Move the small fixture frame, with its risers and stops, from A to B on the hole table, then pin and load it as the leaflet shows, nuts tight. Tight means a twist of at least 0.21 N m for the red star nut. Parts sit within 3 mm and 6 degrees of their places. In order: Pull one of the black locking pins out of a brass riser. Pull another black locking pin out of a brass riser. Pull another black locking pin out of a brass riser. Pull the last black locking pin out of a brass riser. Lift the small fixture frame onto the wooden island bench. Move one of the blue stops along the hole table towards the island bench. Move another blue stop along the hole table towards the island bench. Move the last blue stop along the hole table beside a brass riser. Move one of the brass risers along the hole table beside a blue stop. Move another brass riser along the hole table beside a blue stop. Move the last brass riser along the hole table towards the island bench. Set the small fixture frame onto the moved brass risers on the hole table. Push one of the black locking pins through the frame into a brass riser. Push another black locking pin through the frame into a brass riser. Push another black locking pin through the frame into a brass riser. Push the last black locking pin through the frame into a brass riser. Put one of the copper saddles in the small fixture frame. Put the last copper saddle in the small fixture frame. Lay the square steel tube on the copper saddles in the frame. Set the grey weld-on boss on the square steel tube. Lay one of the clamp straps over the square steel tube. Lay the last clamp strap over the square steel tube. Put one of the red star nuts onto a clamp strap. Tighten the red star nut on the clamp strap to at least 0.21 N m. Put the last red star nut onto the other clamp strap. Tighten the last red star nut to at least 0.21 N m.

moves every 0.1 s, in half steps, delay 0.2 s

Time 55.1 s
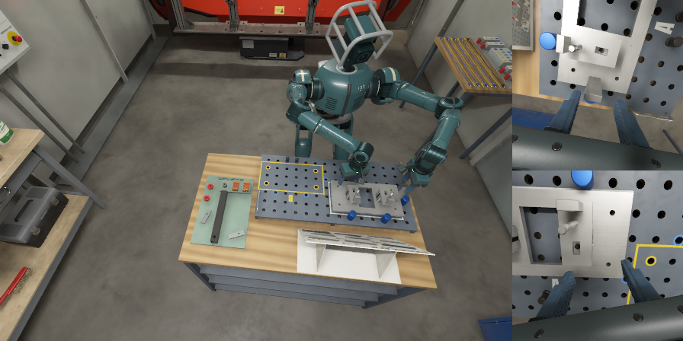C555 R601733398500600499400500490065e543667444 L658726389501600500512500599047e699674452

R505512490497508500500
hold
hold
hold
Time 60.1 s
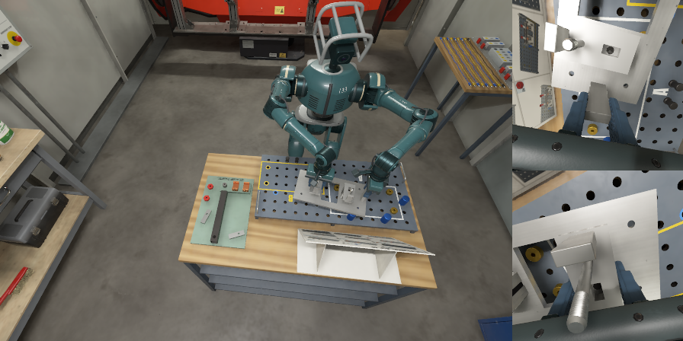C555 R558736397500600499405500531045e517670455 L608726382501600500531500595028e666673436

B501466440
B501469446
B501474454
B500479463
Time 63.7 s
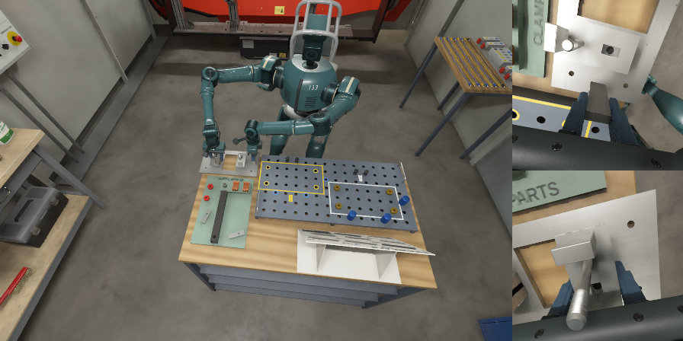C555 R439762457499600498400499510045e437681528 L492751452501600499510501599028e564679439

L503506500500500500514
R501502502
hold
hold
L499488498
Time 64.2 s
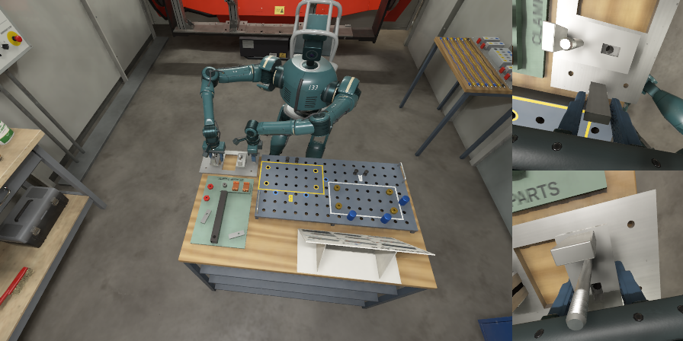C555 R439762457499600498400499510045e437681528 L492752452501600499510500599039e564680438

L499466498
L503448497
L509442495
R501500502 L529448478
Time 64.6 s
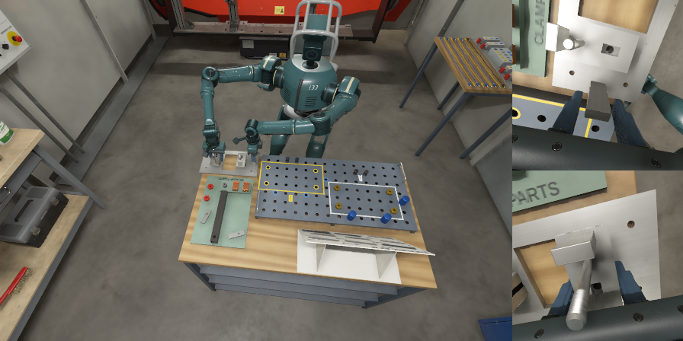C555 R439762457499600498400499510045e437681528 L492749452501600499510501599042e564678439

R501498502 L558462457
R501496502 L584476438
L591488431
L594494429499500498503
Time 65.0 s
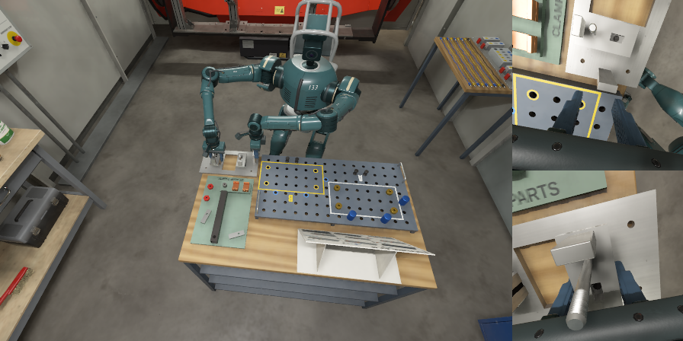C555 R439762457499600498400499510045e437681528 L498739447501600499510501600042e571672435

L594498432
L596498430
L594500432e595496484
L594500432
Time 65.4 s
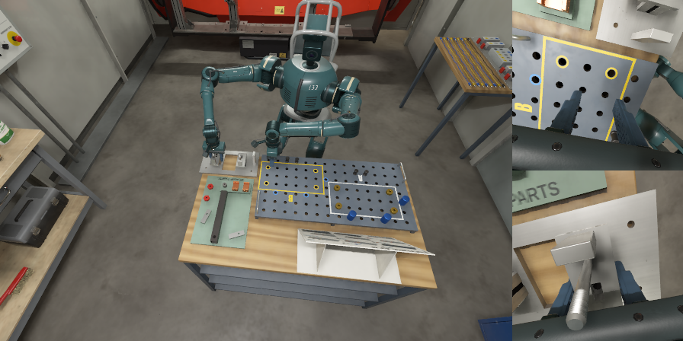C555 R439762457499600498400499510045e437681528 L517737433501600499510501599045e591671427

L594500432
L594500432
L596500430
L596500430500500500503
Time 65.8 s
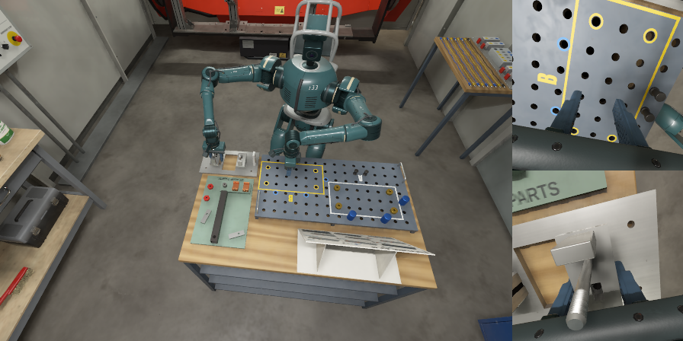C555 R439762457499600498400499510045e437681528 L537737418501600499510501599045e611671424

L593500430e573510511
L591500431e564508513
L594500432e560512514
L594502432e556514515
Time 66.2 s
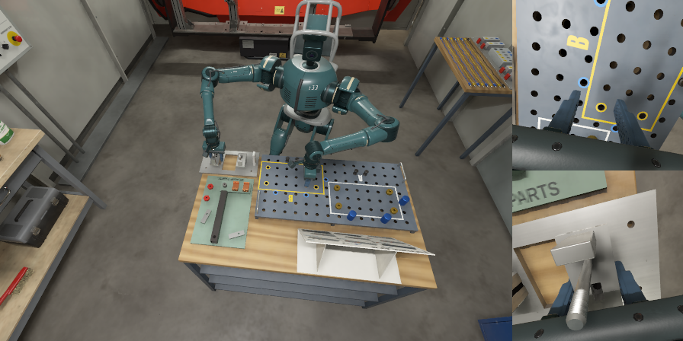C555 R439762457499600498400499510045e437681528 L557737404501600499510501599048e628674425

L594504432e547514515
L594504432e537512513
L594506432
L594508432500500500500
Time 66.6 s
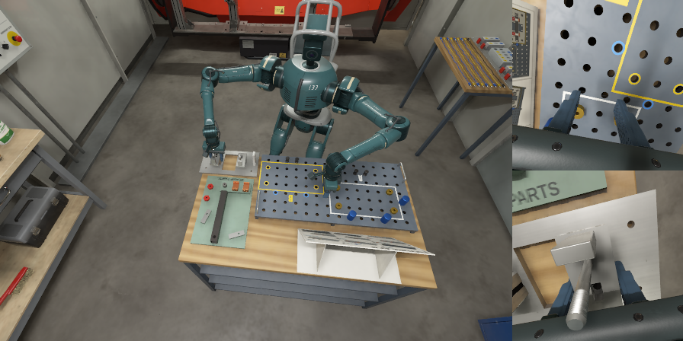C555 R439762457499600498400499510045e437681528 L576738389501600499510501599048e640677429

L591512434
L578518443
L555526460
L530524477
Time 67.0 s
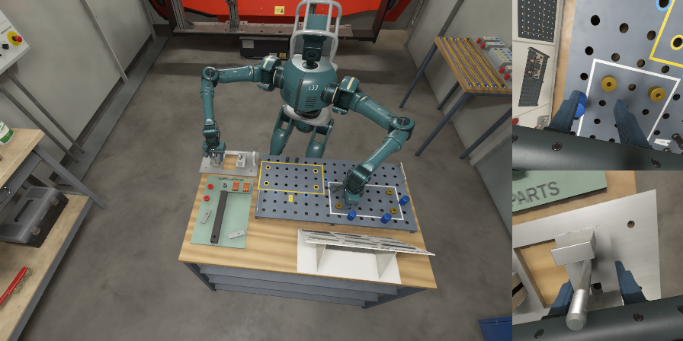C555 R439762457499600498400499510045e437681528 L595739375501600500510500599048e646680431

hold
hold
hold
L502512499
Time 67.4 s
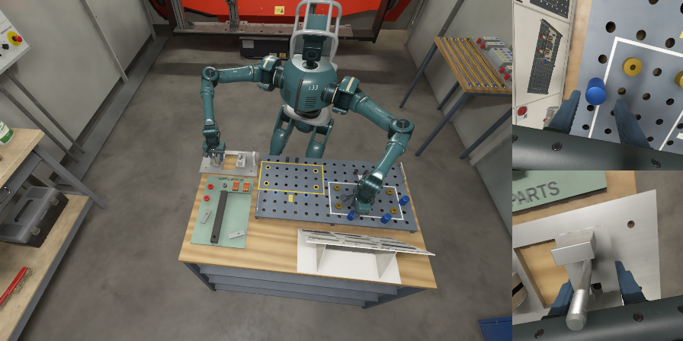C555 R439762457499600498400499510045e437681528 L603744369501600500510500599048e646682430

L503526497
L503534497
L502536499
L500532500
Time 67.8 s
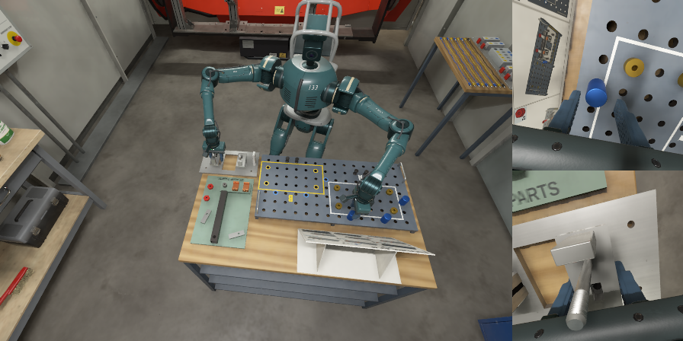C555 R439762457499600498400499510045e437681528 L603746369501600499510500599048e646683430

L500526500
L500514500
hold
hold
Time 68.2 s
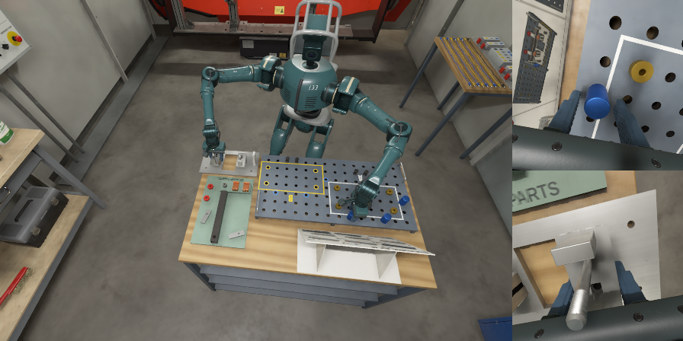C555 R439762457499600498400499510045e437681528 L603753368501600500510500599048e646686430

L500500500500500500460
L500500500500500500460
L500500500500500500460
L501500502500500500461
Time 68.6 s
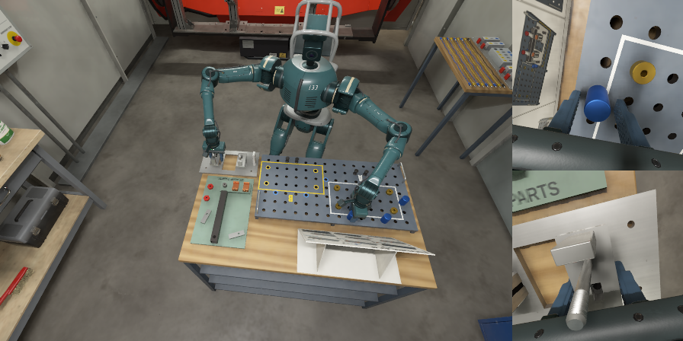C555 R439762457499600498400499510045e437681528 L603754368501600499510500599044e646686430

hold
hold
L500496500
L500478500e498484501
L494458502
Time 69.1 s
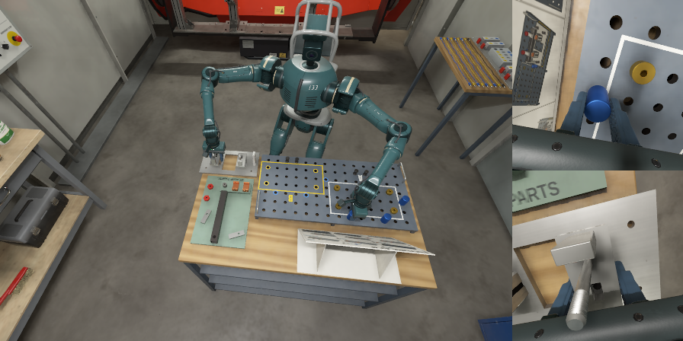C555 R439762457499600498400499510045e437681528 L603754368501600499510501599031e646686430

L469448513
L439452524
R501496502503500500500 L415464534
L404474539
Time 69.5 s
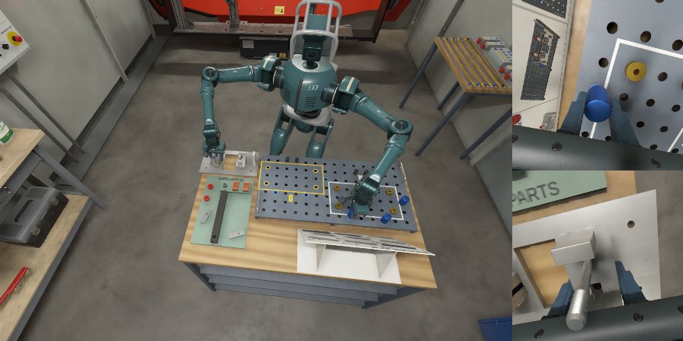C555 R439762457499600498400499510045e437681528 L601747369501600499510501599031e645682430

L398486541
L395488541
L398492541e442484485
L398494541
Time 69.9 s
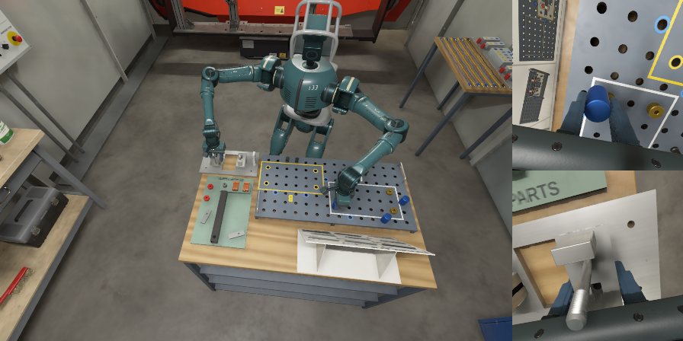C555 R439762457499600498400499510045e437681528 L582741377501600499510501599031e637679427

L398494541
L398498541
L398498541
L398498541
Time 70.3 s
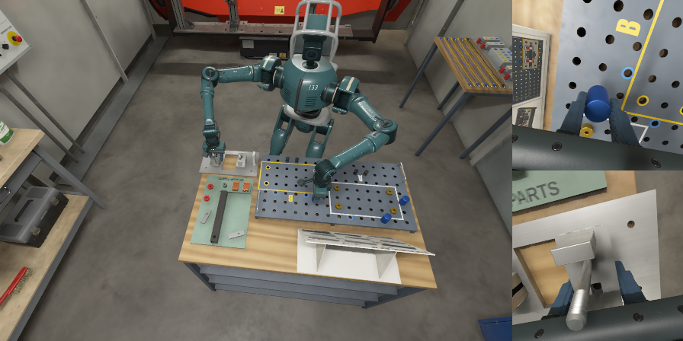C555 R439762457499600498400499510045e437681528 L560740386501600499510501599031e624677424

L396500542
L398504541e412500505
L404510539e413502509
L411514535e420504514
